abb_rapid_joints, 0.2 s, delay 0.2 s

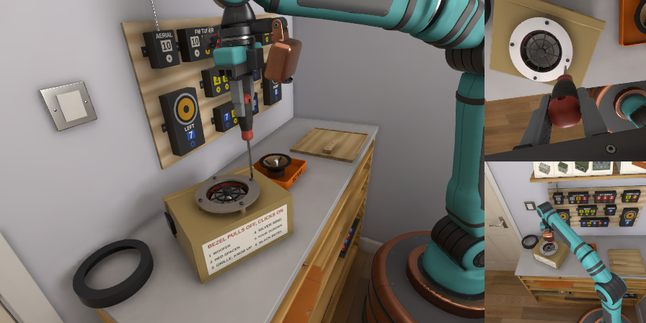R joints -32 8 70 0 102 -144, 617 348 1152, 0 0 -100, -7 -100 0, 30. Camera 377 824 1301, 43 -78 -46, -90 -43 -10
MoveAbsJ [-32.0,7.8,70.5,0.0,101.7,-143.8], vmax, fine, tool0;
g_MoveTo 30.2;

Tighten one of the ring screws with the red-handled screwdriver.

MoveAbsJ [-31.1,7.6,72.2,0.0,100.3,-145.0], vmax, fine, tool0;
g_MoveTo 21.1;
